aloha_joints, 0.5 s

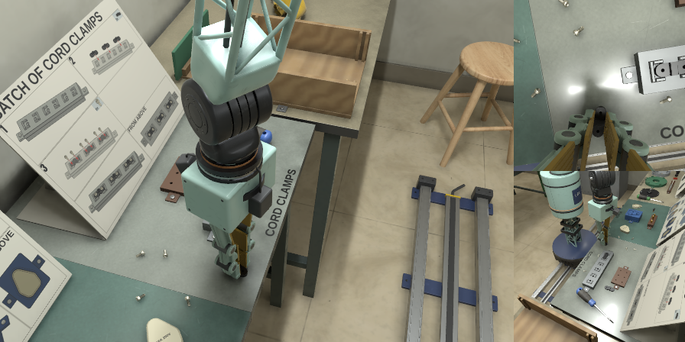R joints 37 45 118 0 18 -20, 566 -410 30, 0 0 -100, -29 -96 0, 16. Torso joints 145. Camera 394 28 726, 21 -67 -71, -96 -29 0
[0.652, 0.782, 2.051, -0.005, 0.310, -0.351, 0.09, 0.145]

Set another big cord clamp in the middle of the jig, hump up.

[0.685, 0.754, 1.966, -0.007, 0.420, -0.086, 0.00, 0.145]
